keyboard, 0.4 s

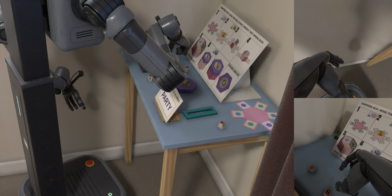R 168 746 1436, -20 95 23, 87 7 48, 18, tips 17 22 123, 26 70 125, 6 44 75, -13 40 66. L -282 1082 1458, 52 81 -25, 40 -50 -77, 96, tips 17 13 122, 29 -106 123, 6 -107 125, -18 -107 121. Camera 1609, 3 57 82, 100 -5 0

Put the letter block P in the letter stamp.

R> d45 f19 s17 i1 q12 j1
